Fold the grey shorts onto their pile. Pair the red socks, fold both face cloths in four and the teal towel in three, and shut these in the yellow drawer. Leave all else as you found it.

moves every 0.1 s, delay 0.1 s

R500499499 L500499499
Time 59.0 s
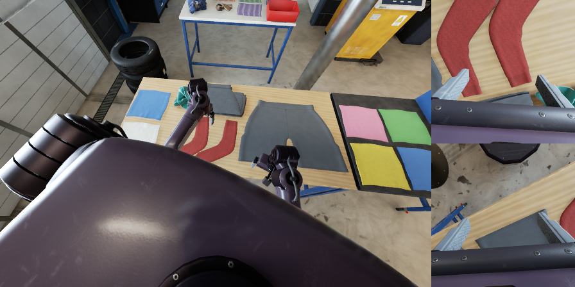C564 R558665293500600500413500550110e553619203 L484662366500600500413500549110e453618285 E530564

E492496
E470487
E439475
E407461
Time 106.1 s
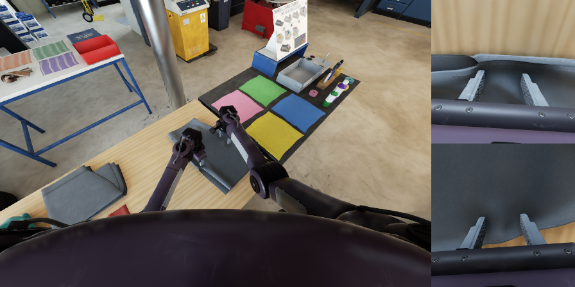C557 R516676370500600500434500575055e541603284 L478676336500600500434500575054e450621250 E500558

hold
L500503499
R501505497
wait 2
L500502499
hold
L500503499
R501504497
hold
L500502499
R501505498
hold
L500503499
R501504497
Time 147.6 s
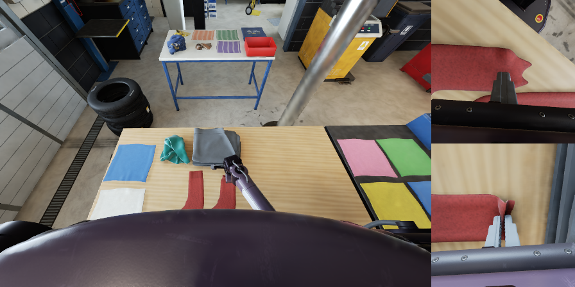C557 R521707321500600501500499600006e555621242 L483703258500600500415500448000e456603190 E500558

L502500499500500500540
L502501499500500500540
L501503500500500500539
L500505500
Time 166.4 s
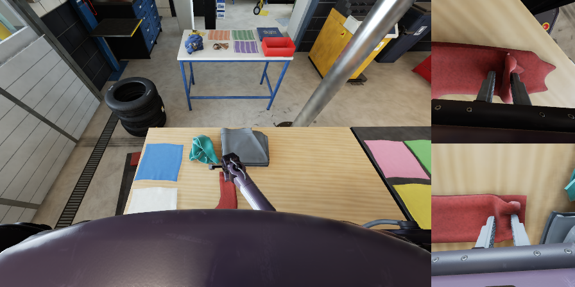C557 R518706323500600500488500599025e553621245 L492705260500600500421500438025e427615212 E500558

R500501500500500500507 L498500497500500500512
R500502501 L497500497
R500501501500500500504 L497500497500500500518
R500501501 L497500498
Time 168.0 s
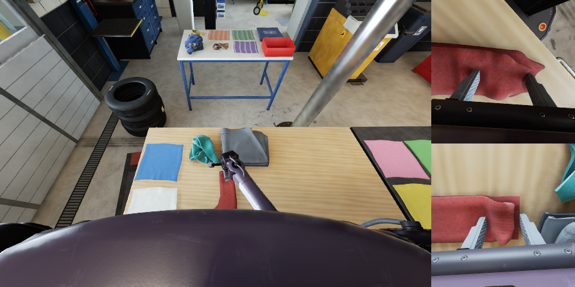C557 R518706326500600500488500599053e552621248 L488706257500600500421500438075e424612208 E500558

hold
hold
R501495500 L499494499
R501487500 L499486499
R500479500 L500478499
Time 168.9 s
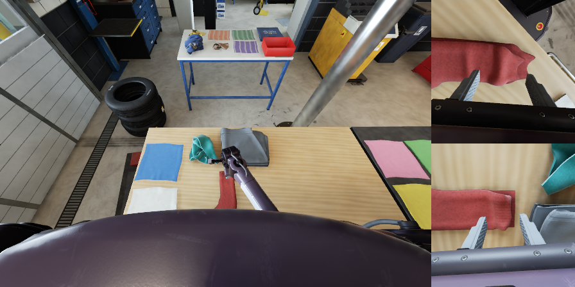C557 R518691326500600501488499599053e554621244 L487690256500600500421500439075e415610213 E500558

R500484500 L500484499
R500491500 L500492499
hold
R501499499
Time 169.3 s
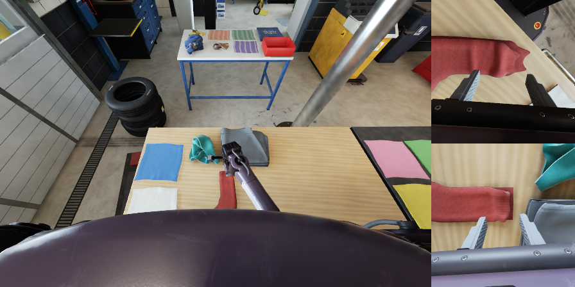C557 R518686326500600500488500599053e555621243 L487686256500600500421500439075e413610216 E500558

L501499499
hold
B500501501
L500500499 B501505509
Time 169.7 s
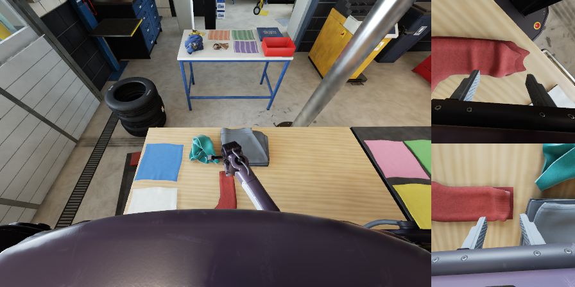C557 R518686326500600500488500599053e555621244 L487686256499600500421499439075e412610216 E500558

B503514523
R498499499500499499500 B504524539
B504533552
R495499500500500499500 B505539561
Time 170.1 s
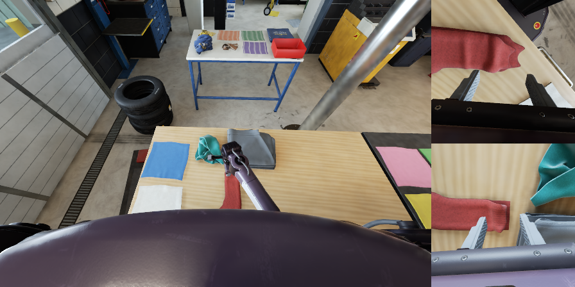C557 R516686326500600500488500599053e550621246 L486686256499600500421499439075e408610214 E500558

B506541566
B506541566
B505539562
B504534555
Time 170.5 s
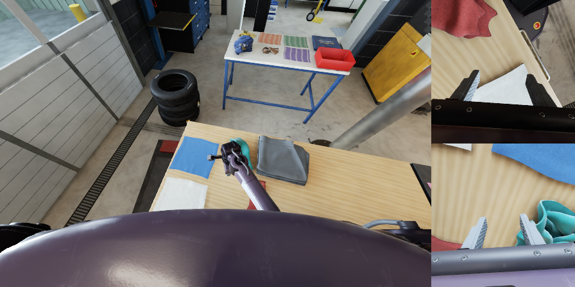C557 R518686326501600500488500599053e556621243 L487686256500600500421500439075e413610216 E500558

B503526543
B502517528
R503500499 B501507512
hold
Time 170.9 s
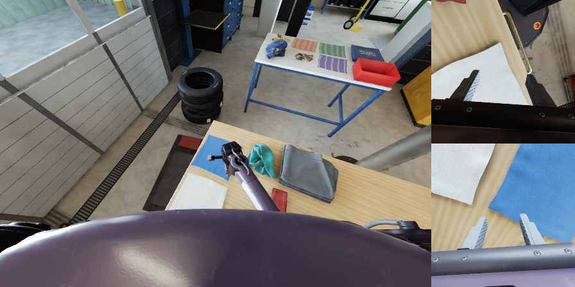C557 R519686326501600500488500599053e557621244 L488686256500600500421500439075e415611217 E500558

hold
hold
hold
hold
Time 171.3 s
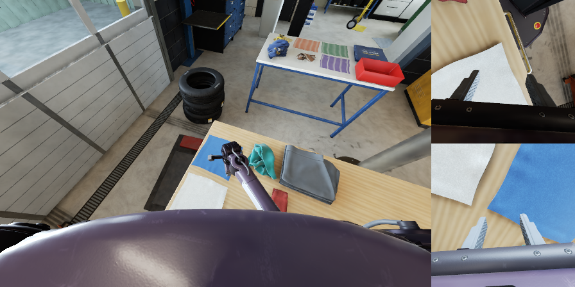C557 R517686326500600500488500599053e554621244 L486686256499600500421499439075e411610216 E500558

hold
hold
hold
R502499500500496500500 L501499504
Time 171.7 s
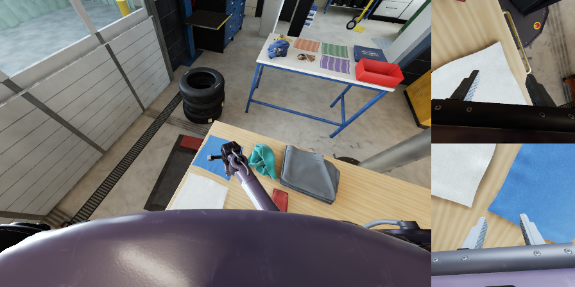C557 R518686326501600500488500599053e555621244 L487686256500600500421500439075e413610216 E500558

R502498501500492500500 L500498510500498501497
R502496503500488500500 L499497517501497501500
R502496504500485500500 L499496522501497500500
R502496504500484500500 L499496524501497501500
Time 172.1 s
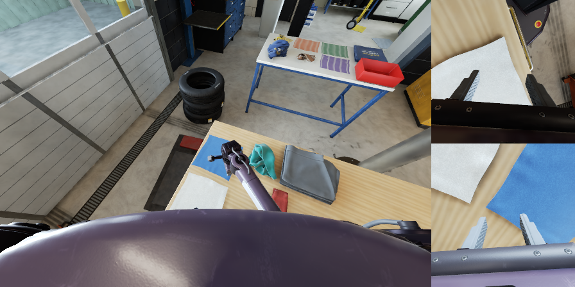C557 R518685328501600500471500596053e555621245 L486685264499600500423499437072e415612217 E500558

R503496503500483500500 L499496523501497501500
R503495503500483500500 L499496524501497501500
R503495504500483500500 L500496523501496501500
R503496504500483500500 L499496524501496501500
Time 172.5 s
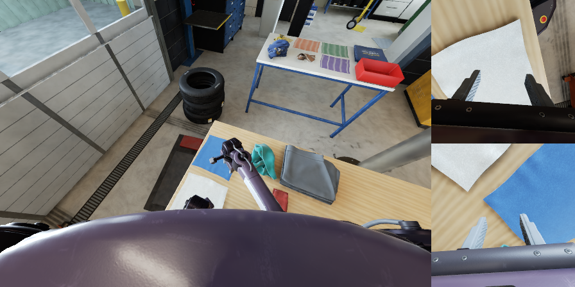C557 R519684329501600500450500586053e555621246 L486684273497600501426499433072e420615220 E500558

R503496504500484500500 L499496523501497501497
R503495504500484500500 L499495523501497501500
R502495504500483500500 L499495523501497501496
R502496503500483500500 L498496524501497501500
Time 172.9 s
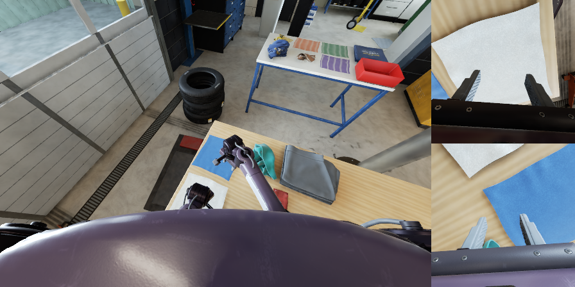C557 R521682332501600500427500568053e555621248 L485682285496600502430499429068e424617224 E500558

R503496503500484500500 L499496523501497501500
R503495504500484500500 L499496524501497501500
R503495504500483500500 L499496524501497501500
R502496504500483500500 L499495523501496501500
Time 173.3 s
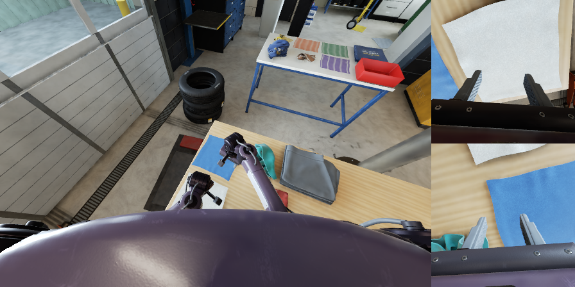C557 R522680333501600501413500550053e555620250 L485680295494600503433498426068e428619230 E500558

R502496504500483500500 L499495523501496501497
R503496503500484500500 L498496523501497501500
R503496503500484500500 L499496523501497500500
R502495503499483500500 L499496523501497501496
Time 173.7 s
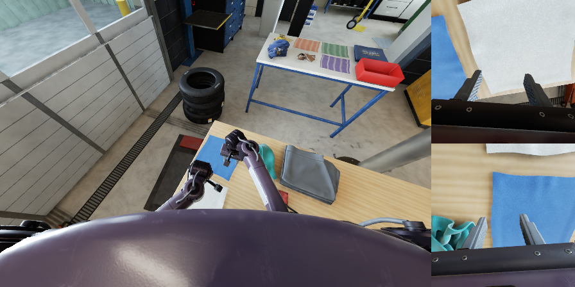C557 R523679335500600501403500526053e554620252 L484679305493600504437498423065e433620236 E500558

R502495504499483500500 L499495523501497501500
R503496504500483500500 L499495524501497501500
R503496504500484500500 L499496524501497501500
R502495503500484500500 L499496523501497501500
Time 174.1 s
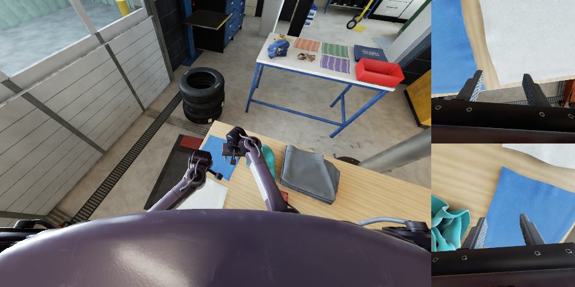C557 R524677337500600500400500500053e553619254 L484677316491600504441498420064e437621243 E500558

R502495503500483500500 L499495523501497500497
R503495504500483500500 L498495523501496501500
R503495504500484500500 L498496523501496501500
R502496503500484500500 L498496523501497501500
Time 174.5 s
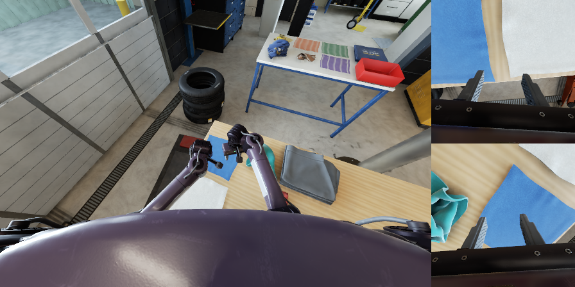C557 R525675340500600500403500474053e552619257 L483675327489599505445498416061e441620251 E500558

R502496503500483500500 L499495523501497501500
R503495504500483500500 L499495523502497501500
R503495504500484500500 L499495523502497500496
R502496503500484500500 L499495523501497500500
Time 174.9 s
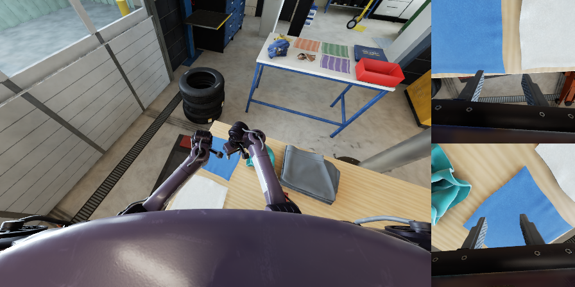C557 R526673341500600500413500450053e551618259 L482674338488599506449499414061e446619258 E500558

R502496503500484500500e499495513 L499495521501497501500
R501497502500490500500e499495513 L499497513
hold
Re500497508 L500499499
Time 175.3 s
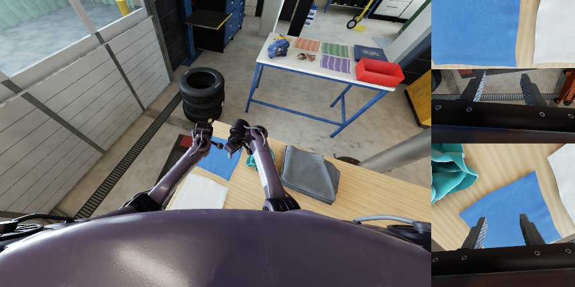C558 R527672343500600500424500435053e550617262 L482673345487599506452499412057e448617263 E500558

R501497499500495500500 L499497506501499500500
R502496502500488500500 L499496516501497501500
R502497503500490500500 L499497515
R501499501500496500500e502495511
